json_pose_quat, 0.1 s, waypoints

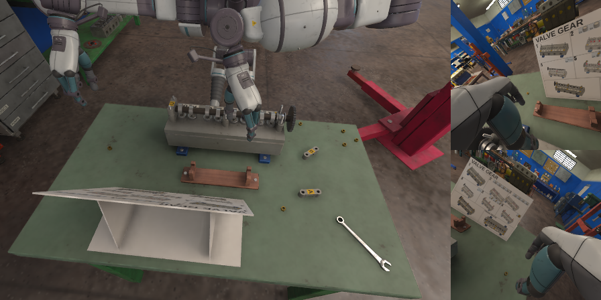R 666 -415 220, -1 1 -100, 100 0 -1, 33, tips 21 21 153, 22 95 154, 9 54 92. L 715 55 187, 0 -1 -100, -77 -64 1, 54, tips 21 -7 153, 21 -108 155, 9 -55 93. Base. Camera 1171 38 651, -61 -3 -79, -9 100 3
{"right": {"position": [0.666, -0.415, 0.220], "rotation": [0.006, -0.708, -0.706, 0.001], "gripper": 0.033, "thumb": [0.021, 0.021, 0.153], "index": [0.022, 0.095, 0.154], "middle": [0.009, 0.054, 0.092]}, "left": {"position": [0.715, 0.055, 0.187], "rotation": [0.003, 0.905, -0.425, 0.000], "gripper": 0.054, "thumb": [0.021, -0.007, 0.153], "index": [0.021, -0.108, 0.155], "middle": [0.009, -0.055, 0.093]}, "base": [0.000, 0.000, 0.000]}

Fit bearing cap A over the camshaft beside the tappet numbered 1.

{"right": {"position": [0.666, -0.415, 0.221], "gripper": 0.032, "middle": [0.009, 0.054, 0.091]}, "left": {"position": [0.737, 0.104, 0.171], "rotation": [-0.001, 0.938, -0.348, -0.001], "index": [0.021, -0.109, 0.154], "middle": [0.009, -0.055, 0.092]}}
